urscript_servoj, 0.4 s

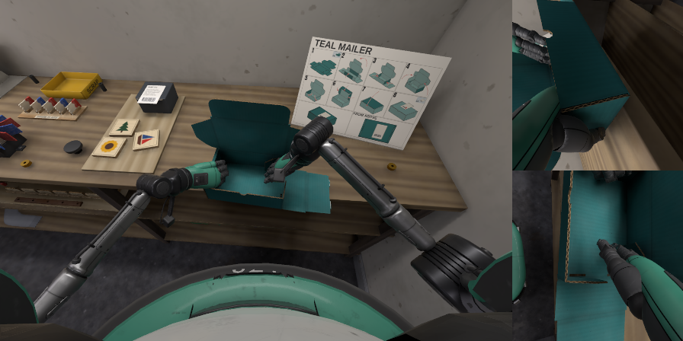R joints 20 26 -37 111 29 -97 -4, 370 -118 921, -24 -38 -89, 63 63 -44, 29, tips 55 104 74, 27 144 97, 4 153 102, -17 145 97, -39 122 87. L joints -4 31 -21 107 49 -40 -92, 449 134 880, 73 5 -68, 1 100 8, 4, tips 14 -47 123, 21 -65 123, 4 -67 124, -12 -67 121, -27 -81 110. Torso joints 390. Base. Head -1 55. Camera 77 -1 1437, 57 -1 -82, -2 -100 0
servoj([0.3419, 0.4543, -0.6540, 1.9336, 0.5070, -1.6896, -0.0774]) # right
rq_move(177) # right
set_thumb([0.055, 0.104, 0.074]) # right
set_index([0.027, 0.144, 0.097]) # right
set_middle([0.004, 0.153, 0.102]) # right
set_ring([-0.017, 0.145, 0.097]) # right
set_little([-0.039, 0.122, 0.087]) # right
servoj([-0.0690, 0.5492, -0.3735, 1.8752, 0.8535, -0.6901, -1.6082]) # left
rq_move(243) # left
set_thumb([0.014, -0.047, 0.123]) # left
set_index([0.021, -0.065, 0.123]) # left
set_middle([0.004, -0.067, 0.124]) # left
set_ring([-0.012, -0.067, 0.121]) # left
set_little([-0.027, -0.081, 0.110]) # left
set_torso([0.390])
set_base([0.000, 0.000, 0.0000])
set_head([-0.0198, 0.9549])

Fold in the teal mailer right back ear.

servoj([0.3893, 0.4643, -0.6332, 1.8811, 0.5845, -1.6742, -0.1920]) # right
set_middle([0.005, 0.154, 0.102]) # right
set_ring([-0.018, 0.144, 0.098]) # right
set_little([-0.041, 0.123, 0.084]) # right
servoj([-0.1164, 0.4832, -0.3561, 1.8779, 0.7267, -0.6499, -1.5439]) # left
rq_move(255) # left
set_thumb([0.020, -0.076, 0.107]) # left
set_index([0.021, -0.057, 0.122]) # left
set_middle([0.004, -0.060, 0.122]) # left
set_ring([-0.012, -0.063, 0.120]) # left
set_base([0.000, 0.000, 0.0002])
